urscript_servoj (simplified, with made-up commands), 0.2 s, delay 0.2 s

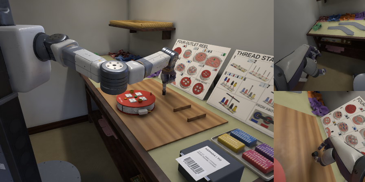R joints 110 125 -102 93 97 -62 -32, 272 -688 850, -1 0 -100, 100 -6 -1, 15, tips 15 26 125, 15 68 125, 7 43 74, -10 41 66, -22 39 59. L joints 70 96 -49 116 114 -68 16, 422 360 1030, -10 -36 -93, -97 23 2, 27, tips 15 -14 124, 21 -77 125, 6 -34 76, -9 -32 67, -20 -34 61. Torso joints 587. Base. Camera -668 -691 1225, 91 15 -39, 17 -99 0
right: servoj([1.9166, 2.1759, -1.7852, 1.6228, 1.6953, -1.0892, -0.5509])
right: rq_move(215)
right: set_thumb([0.015, 0.026, 0.125])
right: set_index([0.015, 0.068, 0.125])
right: set_middle([0.007, 0.043, 0.074])
right: set_ring([-0.010, 0.041, 0.066])
right: set_little([-0.022, 0.039, 0.059])
left: servoj([1.2189, 1.6768, -0.8599, 2.0232, 1.9875, -1.1885, 0.2822])
left: rq_move(183)
left: set_thumb([0.015, -0.014, 0.124])
left: set_index([0.021, -0.077, 0.125])
left: set_middle([0.006, -0.034, 0.076])
left: set_ring([-0.009, -0.032, 0.067])
left: set_little([-0.020, -0.034, 0.061])
set_torso([0.587])
set_base([0.000, 0.000, 0.0000])

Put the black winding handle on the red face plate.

right: servoj([1.9229, 2.1862, -1.8376, 1.6249, 1.6958, -1.0438, -0.5655])
right: set_middle([0.007, 0.044, 0.074])
right: set_little([-0.021, 0.039, 0.059])
left: servoj([1.2188, 1.6776, -0.8604, 2.0232, 1.9883, -1.1879, 0.2813])
left: rq_move(184)
left: set_middle([0.006, -0.034, 0.077])
left: set_little([-0.019, -0.034, 0.062])
set_base([0.000, 0.000, 0.0002])
